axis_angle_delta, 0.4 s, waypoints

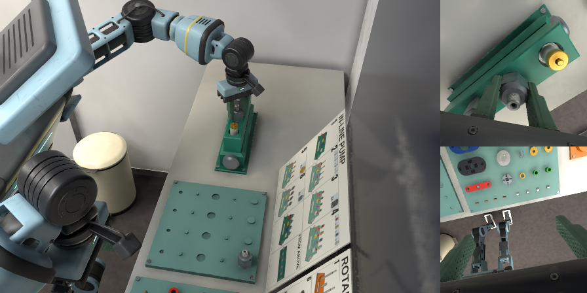R 423 -280 378, 0 0 -100, 0 -100 0, 110. L 545 446 127, 0 -1 -100, -80 -60 0, 33. Base. Camera 675 -589 982, -13 71 -69, 99 17 -1

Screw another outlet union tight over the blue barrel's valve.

right position: 0.0 0.0 0.0
left position: -0.2 0.2 0.0; rotation: 0.02 0.01 -1.00 51.9; gripper: 0.0
base: 0.0 0.0 0.0
